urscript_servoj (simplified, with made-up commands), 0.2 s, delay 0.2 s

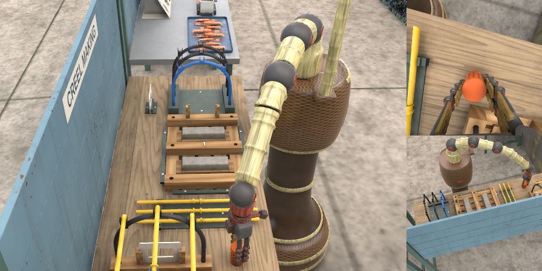R joints -65 74 16 38 0 51 49, 361 723 52, 0 0 -100, -28 96 0, 49. Torso joints 374. Base. Camera 532 1703 1324, -4 -79 -61, -100 4 1
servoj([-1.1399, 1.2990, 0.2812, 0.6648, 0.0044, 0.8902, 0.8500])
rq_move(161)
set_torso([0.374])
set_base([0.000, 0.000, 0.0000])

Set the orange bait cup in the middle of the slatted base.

servoj([-1.1275, 1.1680, 0.3419, 0.7763, -0.0052, 0.8486, 0.8348])
rq_move(168)
